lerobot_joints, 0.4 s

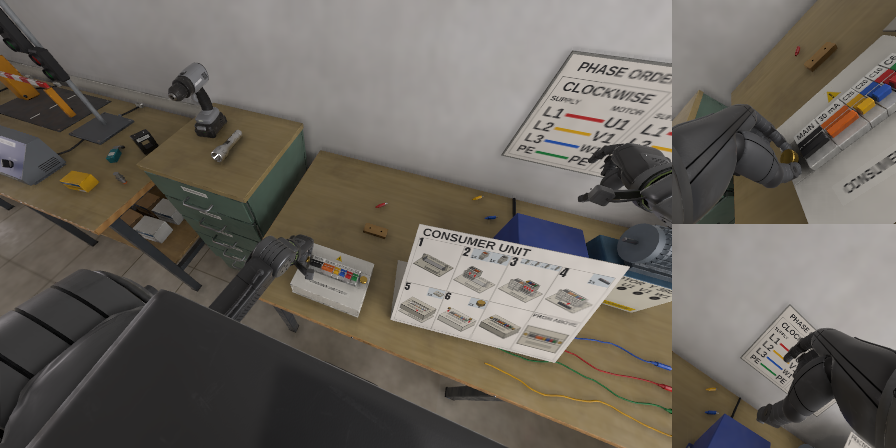R joints 73 69 -71 119 32 -57 64, 584 -274 1192, 46 0 -89, 89 0 46, 42, tips 13 2 104, 13 77 105, 5 37 63, -8 34 56, -18 33 50. L joints -18 18 -6 119 6 -63 16, 394 229 860, 0 0 -100, -100 -1 0, 8, tips 13 -24 104, 13 -52 105, 6 -38 53, -8 -35 48, -18 -35 43. Torso joints 847. Base. Head 22 55. Camera 120 26 1506, 53 21 -82, 37 -93 0
{"right_j1.pos": 73.1, "right_j2.pos": 69.0, "right_j3.pos": -70.8, "right_j4.pos": 119.4, "right_j5.pos": 31.8, "right_j6.pos": -56.8, "right_j7.pos": 63.9, "right_grip.pos": 52, "right_thumb_x.pos": 12.9, "right_thumb_y.pos": 2.1, "right_thumb_z.pos": 104.3, "right_index_x.pos": 12.8, "right_index_y.pos": 76.7, "right_index_z.pos": 104.9, "right_middle_x.pos": 5.2, "right_middle_y.pos": 36.8, "right_middle_z.pos": 62.7, "right_ring_x.pos": -7.9, "right_ring_y.pos": 33.5, "right_ring_z.pos": 55.8, "right_little_x.pos": -18.1, "right_little_y.pos": 33.0, "right_little_z.pos": 50.5, "left_j1.pos": -17.6, "left_j2.pos": 18.1, "left_j3.pos": -5.7, "left_j4.pos": 119.4, "left_j5.pos": 6.0, "left_j6.pos": -63.2, "left_j7.pos": 15.8, "left_grip.pos": 10, "left_thumb_x.pos": 13.0, "left_thumb_y.pos": -24.3, "left_thumb_z.pos": 104.4, "left_index_x.pos": 13.1, "left_index_y.pos": -51.8, "left_index_z.pos": 105.3, "left_middle_x.pos": 5.6, "left_middle_y.pos": -37.9, "left_middle_z.pos": 52.8, "left_ring_x.pos": -8.1, "left_ring_y.pos": -34.9, "left_ring_z.pos": 47.8, "left_little_x.pos": -18.4, "left_little_y.pos": -34.8, "left_little_z.pos": 43.2, "t1.pos": 846.8, "forward.pos": 0.0, "left.pos": 0.0, "turn_left.pos": 0.0, "pan.pos": 21.9, "tilt.pos": 55.0}

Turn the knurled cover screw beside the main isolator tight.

{"right_j1.pos": 73.1, "right_j2.pos": 69.0, "right_j3.pos": -70.8, "right_j4.pos": 119.3, "right_j5.pos": 31.8, "right_j6.pos": -56.8, "right_j7.pos": 63.9, "right_grip.pos": 52, "right_thumb_x.pos": 12.9, "right_thumb_y.pos": 2.7, "right_thumb_z.pos": 104.8, "right_index_x.pos": 12.8, "right_index_y.pos": 76.7, "right_index_z.pos": 104.8, "right_middle_x.pos": 5.2, "right_middle_y.pos": 36.8, "right_middle_z.pos": 62.8, "right_ring_x.pos": -7.9, "right_ring_y.pos": 33.5, "right_ring_z.pos": 55.9, "right_little_x.pos": -18.0, "right_little_y.pos": 33.0, "right_little_z.pos": 50.6, "left_j1.pos": -17.6, "left_j2.pos": 18.1, "left_j3.pos": -5.7, "left_j4.pos": 119.3, "left_j5.pos": 6.0, "left_j6.pos": -63.2, "left_j7.pos": 15.8, "left_grip.pos": 19, "left_thumb_x.pos": 14.1, "left_thumb_y.pos": -19.1, "left_thumb_z.pos": 104.3, "left_index_x.pos": 12.1, "left_index_y.pos": -56.3, "left_index_z.pos": 105.3, "left_middle_x.pos": 5.6, "left_middle_y.pos": -37.9, "left_middle_z.pos": 56.4, "left_ring_x.pos": -8.1, "left_ring_y.pos": -34.2, "left_ring_z.pos": 49.8, "left_little_x.pos": -18.5, "left_little_y.pos": -33.8, "left_little_z.pos": 44.9, "t1.pos": 846.8, "forward.pos": 0.0, "left.pos": 0.1, "turn_left.pos": 0.0, "pan.pos": 21.9, "tilt.pos": 55.0}
